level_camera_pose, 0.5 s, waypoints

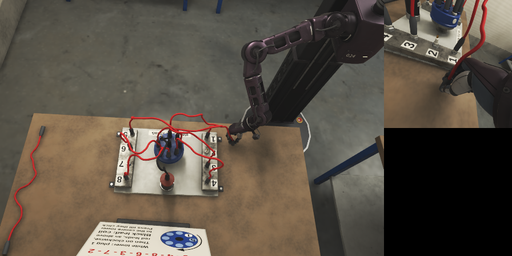R 291 1199 526, 5 95 -31, -95 14 27, 10, tips 10 29 105, 18 52 108, 3 51 109, -8 33 55, -18 33 50. Base. Camera 2069, 7 90 44, 100 -8 0
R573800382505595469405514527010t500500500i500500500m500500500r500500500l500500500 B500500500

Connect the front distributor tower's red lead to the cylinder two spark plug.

R573803382504595469405513528000t502525490i499489497m501487494l500500499
